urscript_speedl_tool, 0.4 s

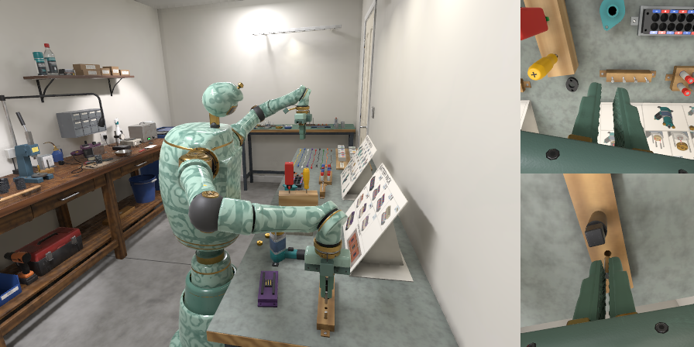R 153 543 678, 0 100 -1, 97 0 -23, 6. L 204 287 1538, 0 100 0, 43 0 90, 14. Base. Camera 613, -1 29 96, 100 4 0

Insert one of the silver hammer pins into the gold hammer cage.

speedl(in_tool([0.001, 0.001, -0.048, 0.00, 0.00, 0.00]), a=5) # right
rq_move(254) # right
speedl(in_tool([0.000, 0.000, 0.000, 0.00, 0.00, 0.00]), a=5) # left
rq_move(222) # left
set_base([0.000, 0.000, 0.000])
